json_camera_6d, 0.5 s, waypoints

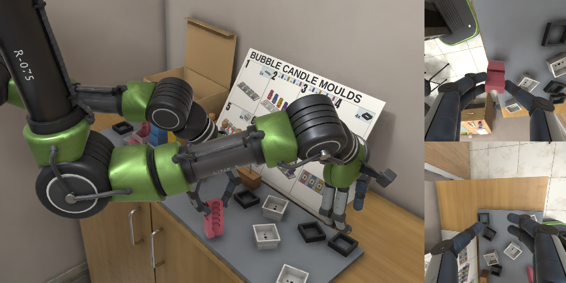R 245 128 749, 23 82 52, -68 52 -52, 41, tips 0 -30 145, 12 29 147, -12 28 146. L 4 126 861, 6 93 36, 91 -20 35, 26, tips 0 22 145, 12 -21 146, -12 -21 146. Base. Camera 678, 3 -84 -54
{"right": {"position": [0.245, 0.128, 0.749], "rotation": [0.697, 0.235, -0.678, -0.680, 0.519, -0.519], "gripper": 0.041, "thumb": [0.000, -0.030, 0.145], "index": [0.012, 0.029, 0.147], "middle": [-0.012, 0.028, 0.146]}, "left": {"position": [0.004, 0.126, 0.861], "rotation": [-0.402, -0.311, 0.861, 0.913, -0.200, 0.355], "gripper": 0.026, "thumb": [0.000, 0.022, 0.145], "index": [0.012, -0.021, 0.146], "middle": [-0.012, -0.021, 0.146]}, "base": [0.000, 0.000, 0.000]}

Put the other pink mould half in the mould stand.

{"right": {"position": [0.244, 0.127, 0.749], "rotation": [0.696, 0.234, -0.679, -0.679, 0.519, -0.519], "gripper": 0.041, "thumb": [0.000, -0.029, 0.145], "index": [0.012, 0.028, 0.146], "middle": [-0.012, 0.028, 0.146]}, "left": {"position": [-0.104, 0.056, 0.944], "rotation": [-0.891, -0.059, 0.451, 0.422, -0.480, 0.769], "gripper": 0.011, "thumb": [0.000, 0.011, 0.141], "index": [0.012, -0.011, 0.143], "middle": [-0.012, -0.013, 0.143]}, "base": [0.000, 0.000, 0.000]}
